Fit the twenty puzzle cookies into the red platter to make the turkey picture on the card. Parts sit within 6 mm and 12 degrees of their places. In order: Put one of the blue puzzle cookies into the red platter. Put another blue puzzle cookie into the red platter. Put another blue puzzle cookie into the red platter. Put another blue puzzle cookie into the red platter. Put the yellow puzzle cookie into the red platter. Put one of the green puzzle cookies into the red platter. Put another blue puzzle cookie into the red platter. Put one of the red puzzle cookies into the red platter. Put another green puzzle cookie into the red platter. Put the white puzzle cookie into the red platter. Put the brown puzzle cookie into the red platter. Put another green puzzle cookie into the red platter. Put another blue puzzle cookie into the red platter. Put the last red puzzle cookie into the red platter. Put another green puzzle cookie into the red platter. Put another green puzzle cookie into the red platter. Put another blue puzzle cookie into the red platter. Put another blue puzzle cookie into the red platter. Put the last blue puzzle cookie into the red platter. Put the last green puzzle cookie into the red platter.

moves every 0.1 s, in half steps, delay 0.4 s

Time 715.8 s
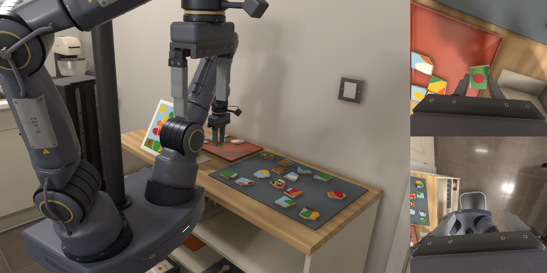C521 R500537380500600500445500416110e429511378 L514635591500600500442500419042e514524531

L461522540503512500500
L478514523
L492504509500502500500
L497500503
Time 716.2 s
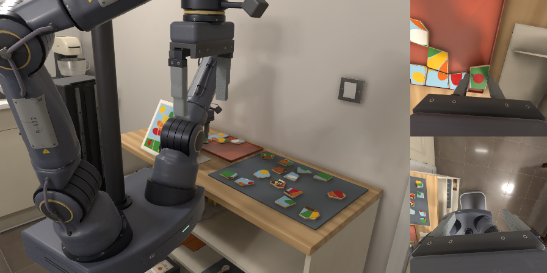C521 R500537380500600500445500416110e429511378 L497638609500600499430500428042e511534545

hold
hold
hold
hold
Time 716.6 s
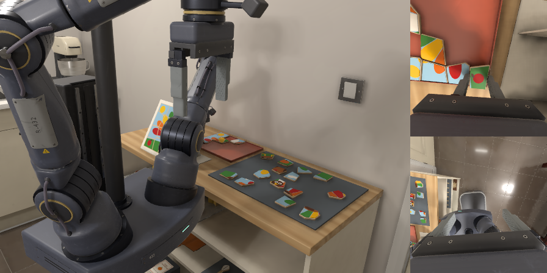C521 R500537380500600500445500416110e429511378 L493641614500600500427500432042e509539550

L500498497
L499498496
L499498496
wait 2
L499500499
L499504499
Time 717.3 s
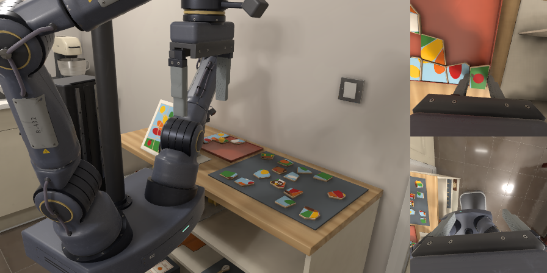C521 R500537380500600500445500416110e429511378 L493641613500600500427500431042e509539551

L499508499
L499510499
L499508499
L499504499500500500510
L499500499500500500506
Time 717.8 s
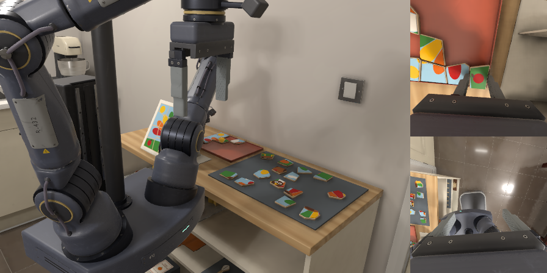C521 R500537380500600500445500416110e429511378 L493642613500600500427500431042e509539551

hold
hold
hold
hold
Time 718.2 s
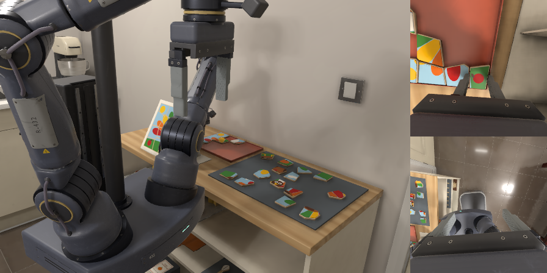C521 R500537380500600500445500416110e429511378 L493644613500600500427500431042e509540551

hold
hold
L499486499
L500476497500500500513
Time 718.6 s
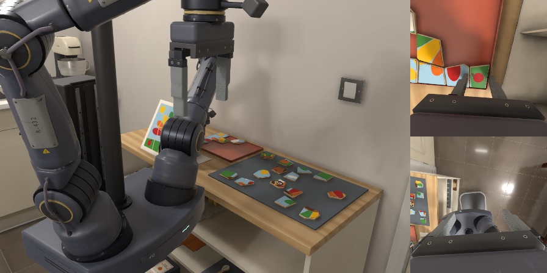C521 R500537380500600500445500416110e429511378 L493644613500600500427500431048e509540551

L508476489501498499500
L518482479500496500500
L533482466500494500500
L547480451500490500500
L563482436500486500500
L571486424500484500500
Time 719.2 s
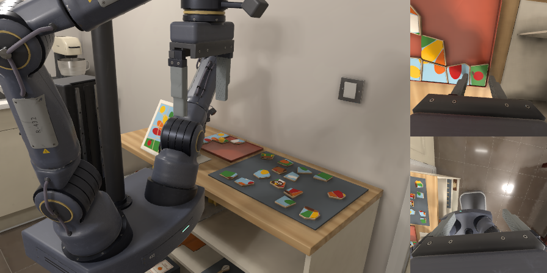C521 R500537380500600500445500416110e429511378 L494640612500600500428500431048e509538550

L575492417500484500500
L574496416500484500500
L572498414500482500500
L572498411500482500500
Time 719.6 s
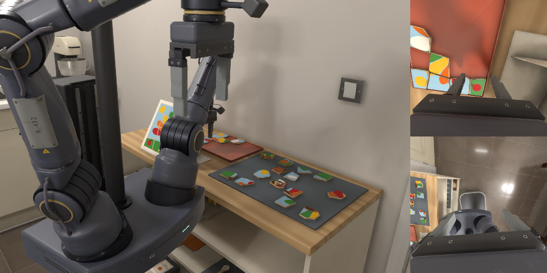C521 R500537380500600500445500416110e429511378 L504637603500600500433500426061e512531541

L567498411499480499500
L564498409499478499500
L561500403499476499500
L558498400500474500500
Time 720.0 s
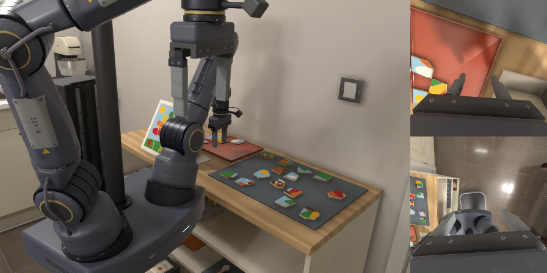C521 R500537380500600500445500416110e429511378 L520636586500600500442500418061e514523529

L551498402500470500500
L547498403500468500500
L543500402499466499500
L538498403499464499500
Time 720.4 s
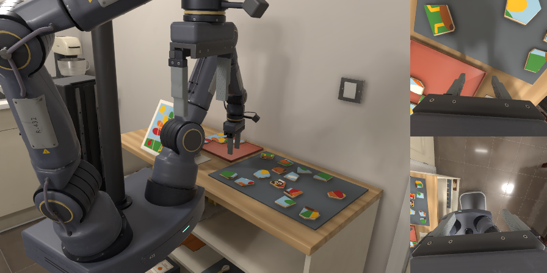C521 R500537380500600500445500416110e429511378 L533636567500600500455500411061e512518521

L534498405497462500500
L531498408499462501500
L528500411500462500500
L527500409499460499500
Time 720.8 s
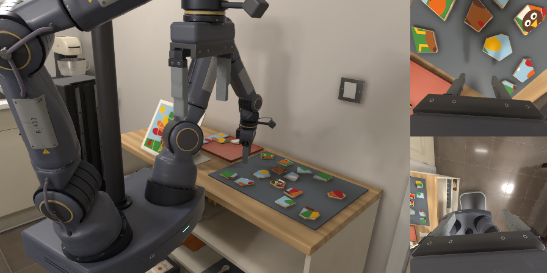C521 R500537380500600500445500416110e429511378 L544636546500600501475501403061e508515516

L527498409499460499500
L528498408500460500500
L530498409500462500500
L531500408499462499500
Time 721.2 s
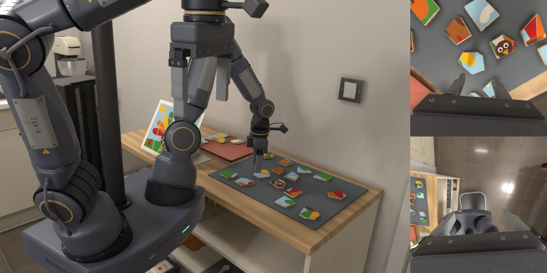C521 R500537380500600500445500416110e429511378 L551636527500600501502501400061e508514513

L531506405499462499500
L531514410499464499500
L529520422500468500500
L522522437500476500500
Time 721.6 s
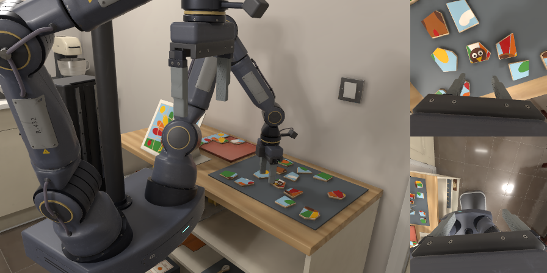C521 R500537380500600500445500416110e429511378 L557636508500600501529501404061e511514511

L514518460499484499500
L507512476499490499500
L501504490
L500500497
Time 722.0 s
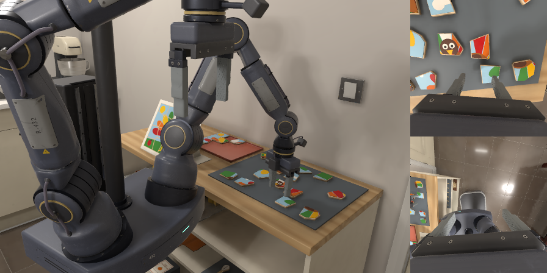C521 R500537380500600500445500416110e429511378 L564639489500600501552501415061e521516503

hold
hold
hold
hold
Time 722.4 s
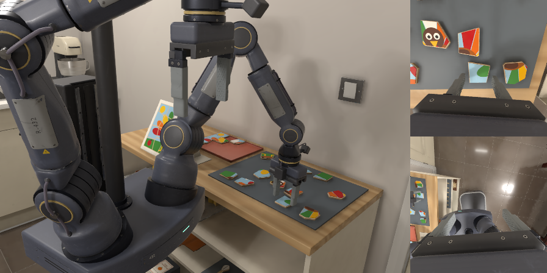C521 R500537380500600500445500416110e428511378 L567642483500600501559500419061e525518499

hold
L497498503
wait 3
L497508500
L497516500500500500483
L497514500
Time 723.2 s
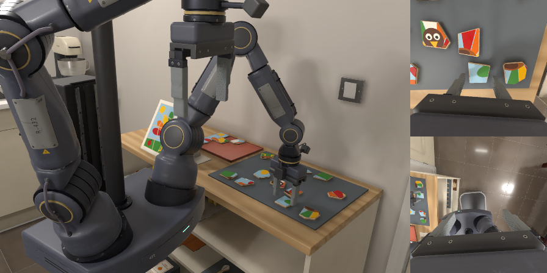C521 R500537380500600500445500416110e428511378 L567642483500600500559500419061e525518499

L499504501
hold
hold
hold
hold
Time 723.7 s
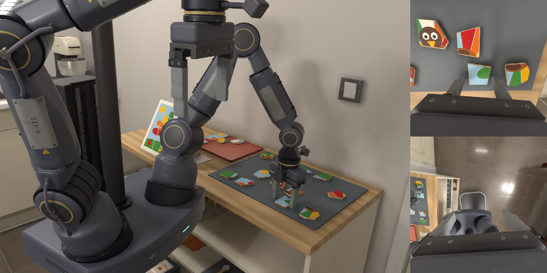C521 R500537380500600500445500416110e429511378 L567644483500600500559500419061e527519498

L497498500500500500495
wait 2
L500486500
L499476501
L496474513499504499500
L492478526500508500500
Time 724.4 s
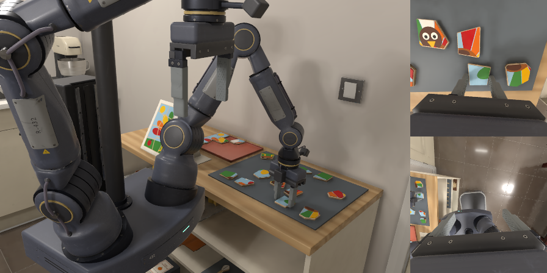C521 R500537380500600500445500416110e428511378 L566644483500600500559500419048e527519498

L488476547500514500500
L484474565500520500500
L477478587500526500500
L473484602500532500500
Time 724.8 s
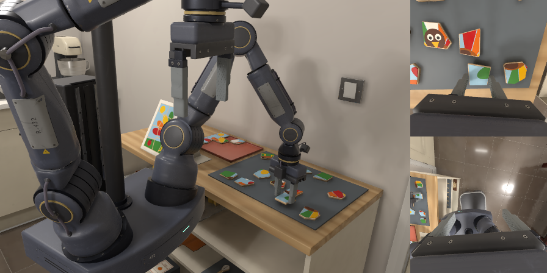C521 R500537380500600500445500416110e428511378 L566641484500600500558500419048e524518500

L473490611500534500500
L473496614501534501500
L472498612503534500500
L473500611501536499500
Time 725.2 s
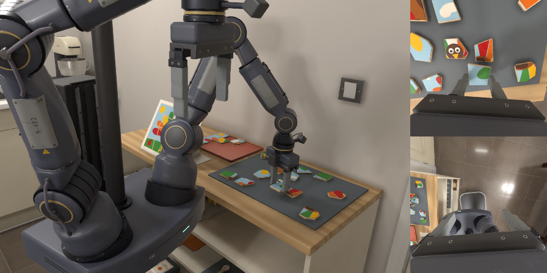C521 R500537380500600500445500416110e428511378 L563636497500600500546500411048e516515507

L472498612500536500500
L472498612501536501500
L472498612501536501500
L473500611501536499500
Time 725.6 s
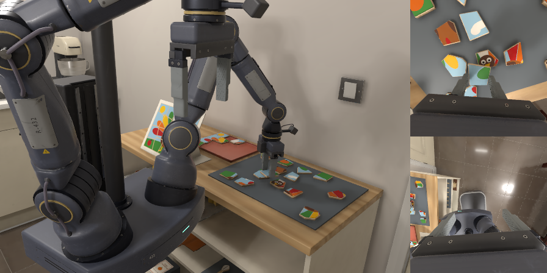C521 R500537380500600500445500416110e429511378 L558635520500600500524500403048e511514513

L473500611501536499500
L473498611500536500500
L472498612500536500500
L472498612500536500500
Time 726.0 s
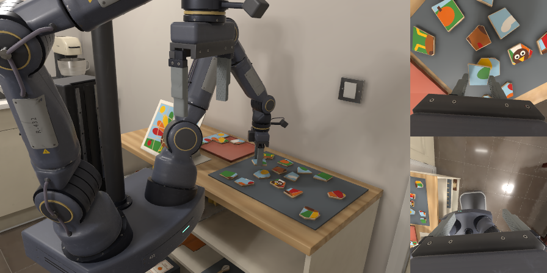C521 R500537380500600500445500416110e429511378 L552635547499600499496499400048e513517517

L472498612503536500500
L472498612503536500500
L472500609501536499500
L472500612500536500500
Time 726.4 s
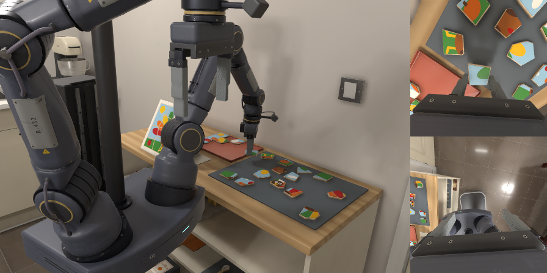C521 R500537380500600500445500416110e429511378 L547635567500600499474499403048e516520522

L473498611500534500500
L473498608501534499500
L472504609501536499500
L473512605501534499500
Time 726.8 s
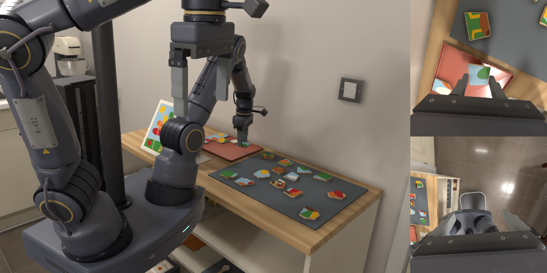C521 R500537380500600500445500416110e429511378 L542635590500600500450500413048e520528533

L479520591501528499500
L484524568501522499500
L488518544503514500500
L492512526503508500500
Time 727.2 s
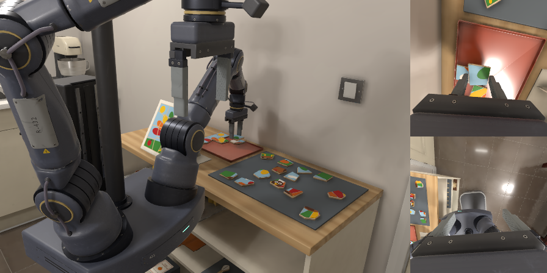C521 R500537380500600500445500416110e429511378 L537636613500600499430499428048e520540546

L497504511
hold
L500498500500500500500
L499498499
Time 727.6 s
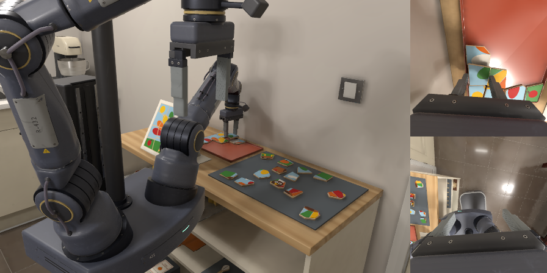C521 R500537380500600500445500416110e428511378 L533640629500600500419500441048e517554557

hold
hold
hold
hold
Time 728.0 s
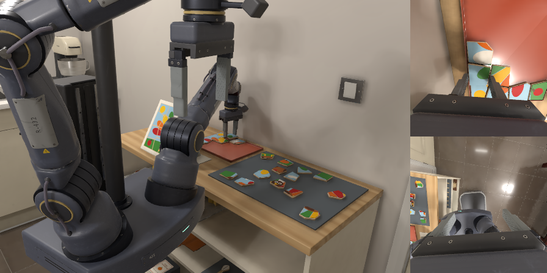C521 R500537380500600500445500416110e428511378 L533641631500600500418500442048e517556558

L500498497
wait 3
L496500501
L494502503500498500500
hold
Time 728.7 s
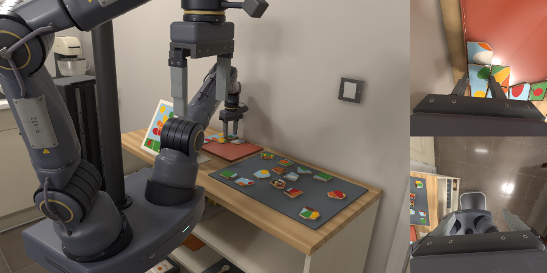C521 R500537380500600500445500416110e429511378 L533641630500600500418500442048e517556558

L499500499
L499504499
L499510499
L499510499
L499504499500500500510
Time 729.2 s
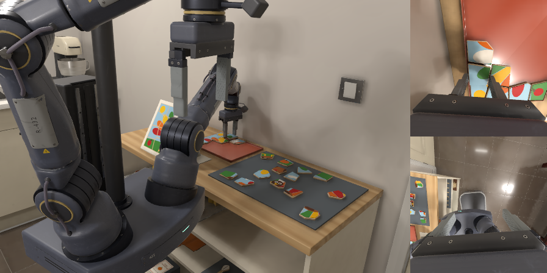C521 R500537380500600500445500416110e429511378 L532642631500600500419500442048e517556559

L500498500500500500506
hold
L499498499
hold
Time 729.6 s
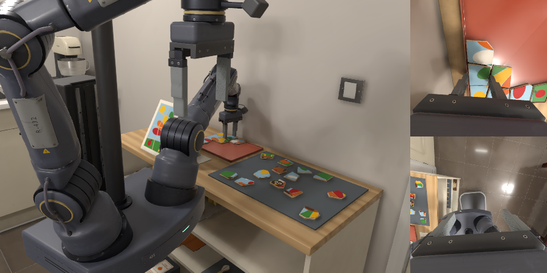C521 R500537380500600500445500416110e428511378 L532644631500600500419500442048e517557559

hold
hold
hold
L499486499
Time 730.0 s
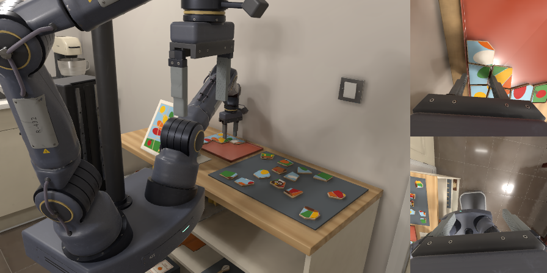C521 R500537380500600500445500416110e428511378 L533644631500600500419500442054e517558559

L499476496500500500514
L501476487
L508482472500498500500
L515482453500496500500
L522480435500494500500
L529482413500494500500
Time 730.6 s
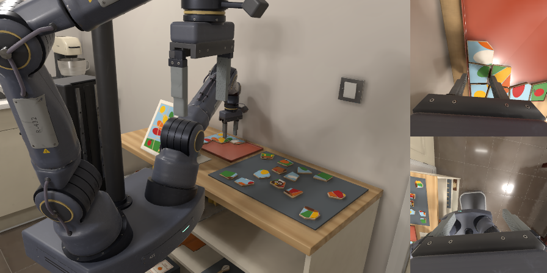C521 R500537380500600500445500416110e428511378 L533641631500600500419500442054e517556559

L535486398500494500500
L535490389500492500500
L537496388499492499500
L535498389499492499500
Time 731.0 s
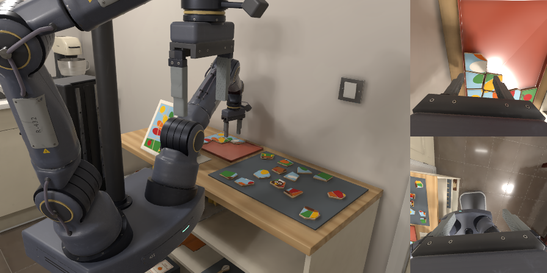C521 R500537380500600500445500416110e428511378 L536637620500600500421500439068e520543549

L537498391500492500500
L537498391499492501500
L535498392499492501500
L535498392500492500500
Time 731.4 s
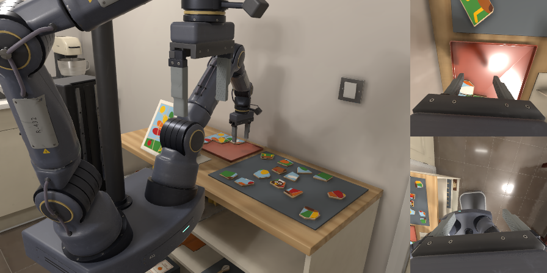C521 R500537380500600500445500416110e429511378 L543636600500600500424500435068e521533539

L535498392499492499500
L535498392499492499500
L535498389500492500500
L537498388500492500500
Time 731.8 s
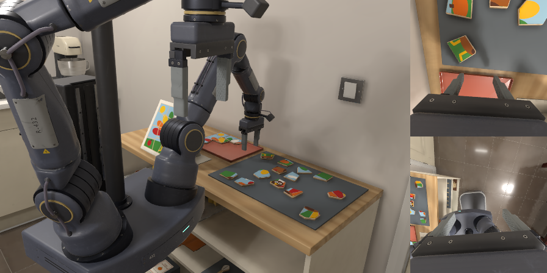C521 R500537380500600500445500416110e429511378 L551636577500600500428500431068e520525528

L537498391499492501500
L537498388497492500500
L535500389499492499500
L537498391500492500500
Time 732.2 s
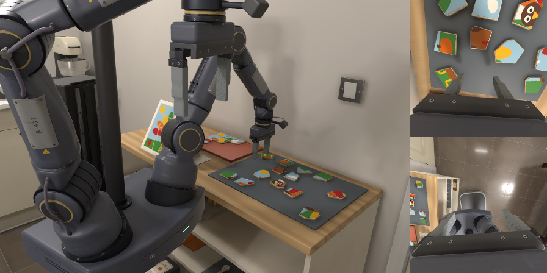C521 R500537380500600500445500416110e429511378 L559636554500600501432500427068e518520520

L537500388500492500500
L537506391500492500500
L534514396499492499500
L527520412499492499500
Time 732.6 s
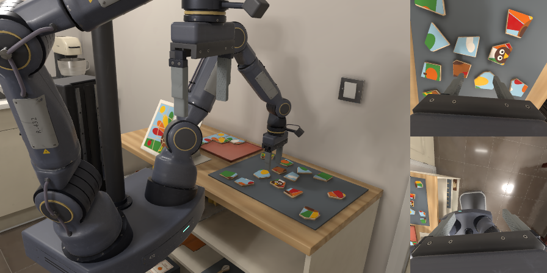C521 R500537380500600500445500416110e429511378 L567636531500600500436500423068e518518515

L520520433
L512516456500496500500
L508512472
hold
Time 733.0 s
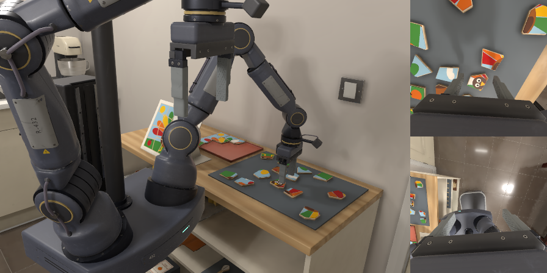C521 R500537380500600500445500416110e429511378 L575638509500600500440500420068e524520509

L500500497
hold
hold
hold
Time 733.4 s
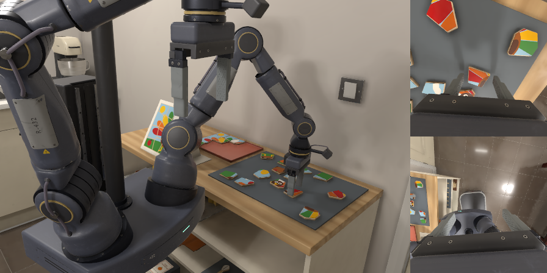C521 R500537380500600500445500416110e428511378 L579642498500600501443500418068e530522505

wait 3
L496510501
L496518501499500499483
L499514501
L499504501500500500500
hold
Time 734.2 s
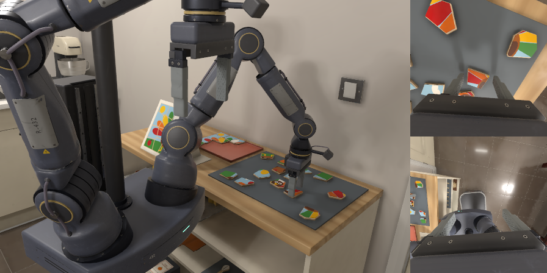C521 R500537380500600500445500416110e428511378 L579642498500600500443500418068e530522505

hold
hold
hold
L499498499500500500495
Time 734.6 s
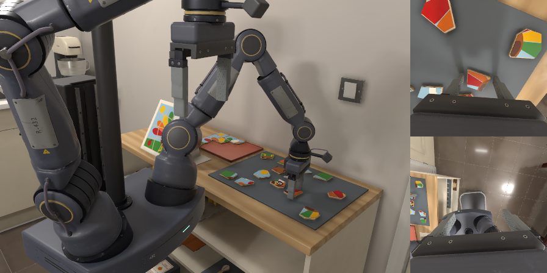C521 R500537380500600500445500416110e428511378 L579644498500600500443500418061e532523505

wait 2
L497498500
L497496500
L497486500
L497474503
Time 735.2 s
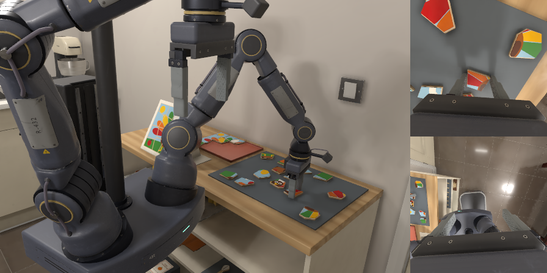C521 R500537380500600500445500416110e428511378 L579644498500600500443500418054e532523504

L493474510500496500500
L488478521500492500500
L476478539500484500500
L468472553500478500500
L460476570500472500500
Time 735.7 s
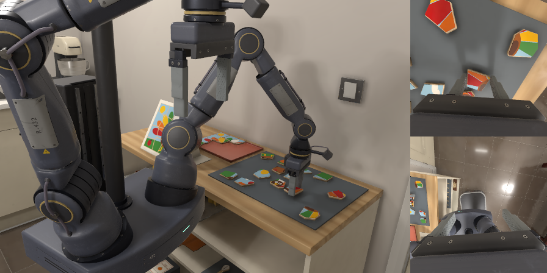C521 R500537380500600500445500416110e428511378 L579641498500600500443500418054e530522505

L454482581500468500500
L450490588500464500500
L450496588500464500500
L452498587500464500500
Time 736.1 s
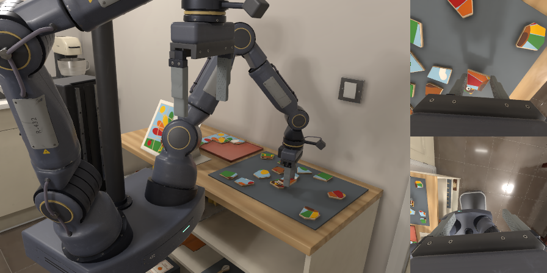C521 R500537380500600500445500416110e429511378 L574636507500600500454500411054e524519508

L450498588500464500500
L449498587501464501500
L449500587501464501500
L449500590500464500500
